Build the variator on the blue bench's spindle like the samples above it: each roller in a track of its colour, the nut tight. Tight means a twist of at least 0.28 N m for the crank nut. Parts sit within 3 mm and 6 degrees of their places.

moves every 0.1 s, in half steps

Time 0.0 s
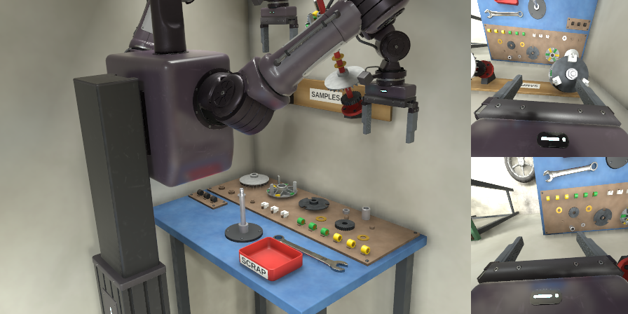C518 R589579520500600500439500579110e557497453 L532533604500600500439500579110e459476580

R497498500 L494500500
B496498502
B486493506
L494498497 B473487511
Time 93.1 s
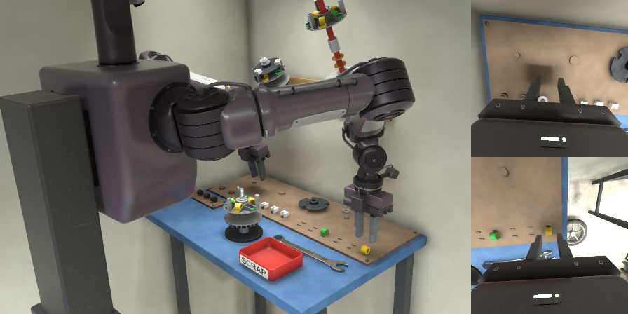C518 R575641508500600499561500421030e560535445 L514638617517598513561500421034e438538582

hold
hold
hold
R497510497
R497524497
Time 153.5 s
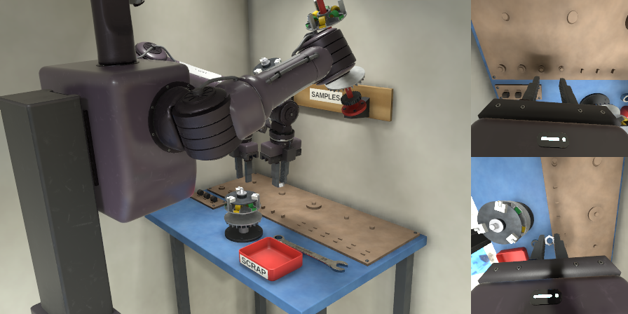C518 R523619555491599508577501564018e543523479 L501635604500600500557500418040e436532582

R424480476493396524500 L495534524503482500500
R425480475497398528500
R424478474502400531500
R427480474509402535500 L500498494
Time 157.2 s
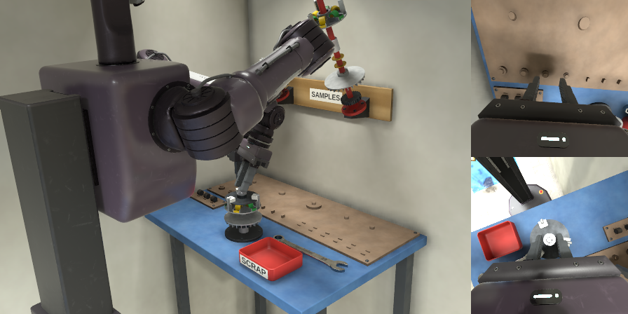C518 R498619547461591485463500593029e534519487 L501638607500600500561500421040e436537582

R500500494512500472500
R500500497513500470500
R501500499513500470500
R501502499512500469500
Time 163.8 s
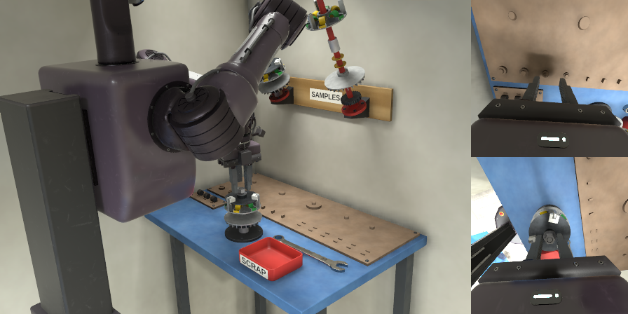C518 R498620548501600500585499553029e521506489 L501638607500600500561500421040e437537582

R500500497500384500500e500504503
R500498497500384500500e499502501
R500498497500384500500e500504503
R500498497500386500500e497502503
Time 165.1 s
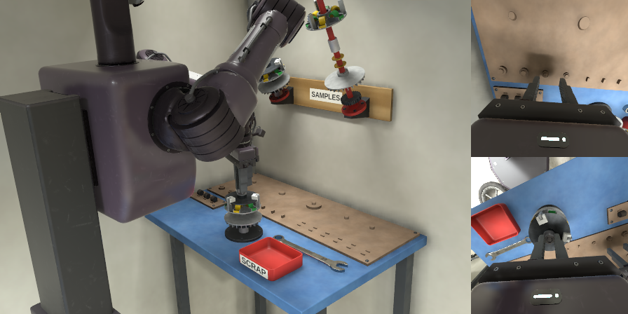C518 R499620548501600500467500594018e520504489 L501638607500600500561500421040e436537582

R500500497500596500500
R500500497500614500500
R500500497501616501500
R500500497501616501500
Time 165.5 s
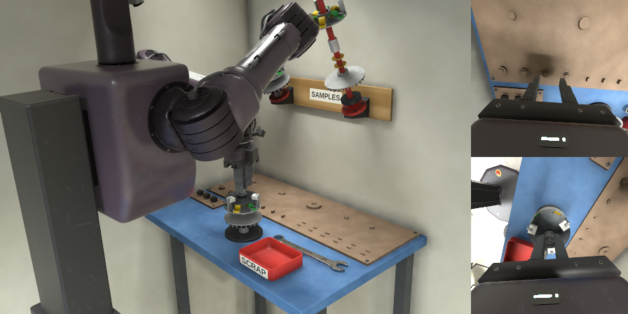C518 R499620548500600500550500587018e527511489 L501638607500600500561500421040e436537582

R500500497500616500500
R499500496500616500500
R499500496501614501500
R499500496500614500500
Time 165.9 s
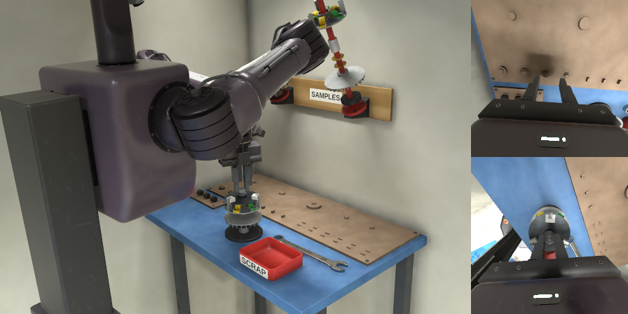C518 R499620548500600500598500518018e532519488 L501638607500600500561500421040e436537582

R499500496500614500500e511530503
R499500496500616500500
R499500496500616500500e506520503
R499500496500614500500e506514500
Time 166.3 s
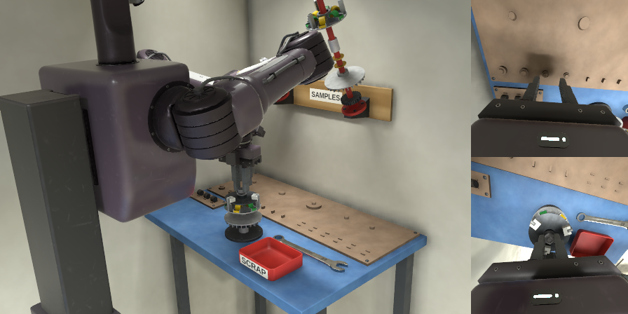C518 R499620548500600500577500436018e534525488 L501638607500600500561500421040e436537582

R499500496500614500500e499502501
R499500496500616500500e499502501
R499500496500616500500e499500501
R499500496500616500500e497500503
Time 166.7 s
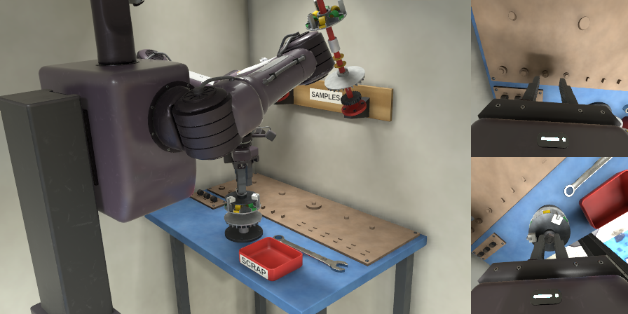C518 R499620548500600500500500400018e535525488 L501638607500600500561500421040e436537582

R499500496500614500500e499502501
R499500496500614500500e499502501
R499500496500616500500e500508503
R499500496500616500500e500506503
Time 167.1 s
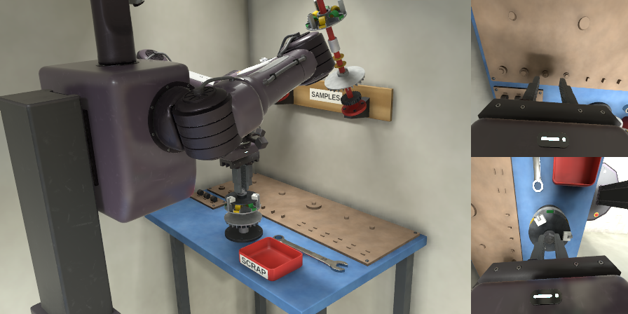C518 R499620548500600500424500435018e535525488 L501638607500600500561500421040e436537582

R499500496500616500500e500508503
R500500497500616500500e497502503
R500500497500608500511
R500500497500566500500e501508501
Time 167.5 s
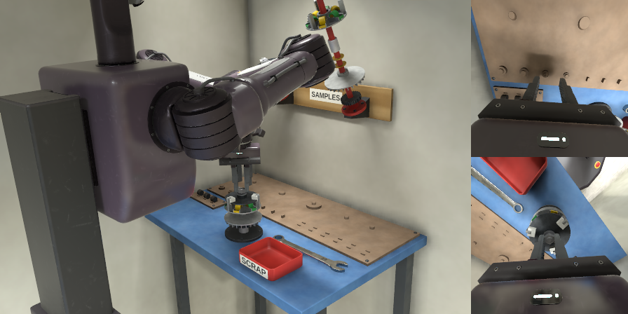C518 R499620548500600500401500510018e535526488 L501638607500600500561500421040e436537582

R500500497500524500500
hold
hold
hold
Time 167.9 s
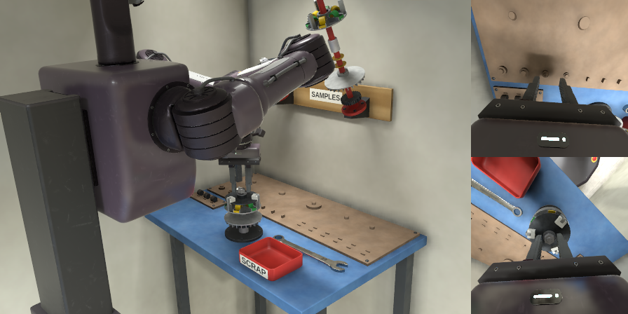C518 R498620548500600500401500515029e535526488 L501638607500600500561500421040e436537582

R500498497500490500500
R499498496500450500500
R499498496500408500500
R500498497501390501500e486472503
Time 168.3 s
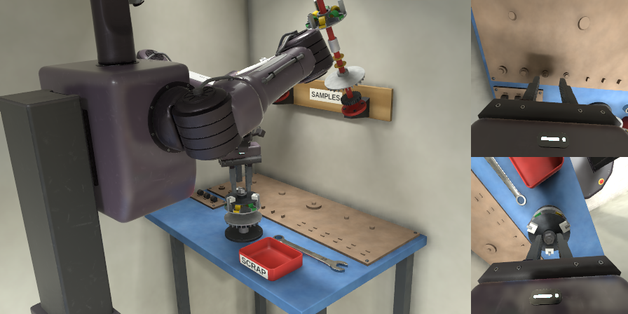C518 R498620548500600500405500468029e534524488 L501638607500600500561500421040e436537582

R500498497500386500500
R500498497501384499500
R500498497500384500500e479470504
R500498497500386500500
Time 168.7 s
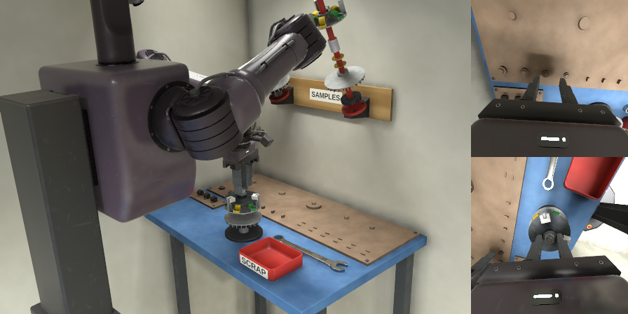C518 R498620548500600499463499407029e530516489 L501638607500600500561500421040e436537582

R499498496501386501500e475466503
R499500496501384501500
R500498497500384500500
R500498497500386500500
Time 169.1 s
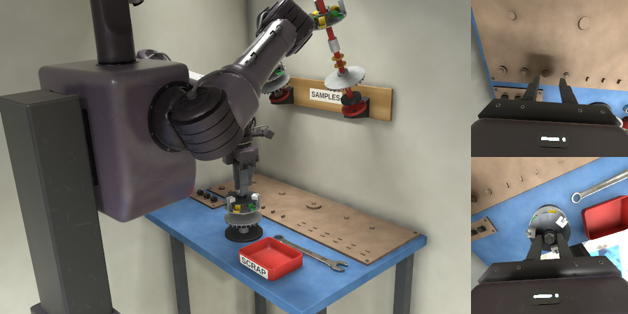C518 R498620548500600499548499412029e525509489 L501638607500600500561500421040e437537582

R500498497500386500500
R500498497500386500500e487490501
R500498497503384500500e500502500
R501500496501384501500e501504501
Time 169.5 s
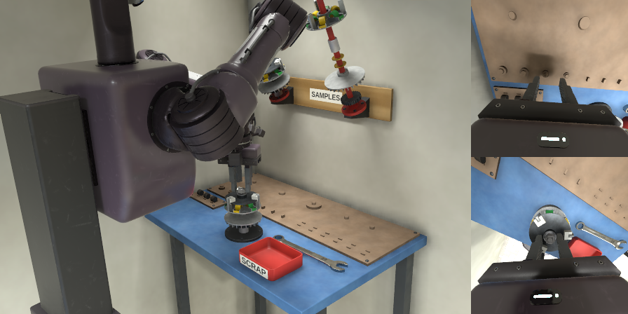C518 R498620548500600500598500480029e521506489 L501638607500600500561500421040e437537582

R501500496500386500500e500504503
R500498497500386500500e503506503
R499498499500384500500e500504503
R499498499500384500500e497502503
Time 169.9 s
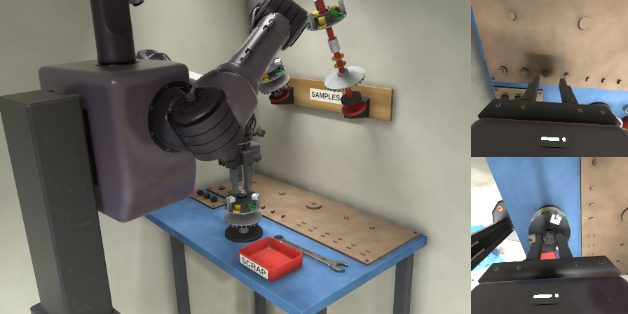C518 R498620548500600500578500562029e521506489 L501638607500600500561500421040e437537582

R499498496500384500500e500504503
R499500496500386500500e501504501
R500500497501386501500e497500503
R500498497500384500500e494498503
